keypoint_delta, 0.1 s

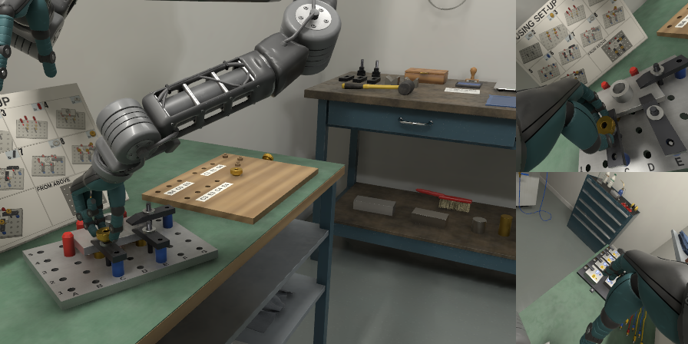R -296 101 670, 0 100 0, -22 0 -97, 96, tips 15 -12 123, 21 106 124, 4 106 125, -13 107 122. L -254 386 817, 0 100 0, 77 0 -63, 27, tips 16 -27 124, 24 -69 126, 7 -68 125, -10 -42 57. Base. Camera 471, 0 32 95, 100 -1 0

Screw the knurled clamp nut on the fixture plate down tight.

R500500500 L500500499516500511488500488t500504500i500498500m500496500r500501501 B500500500
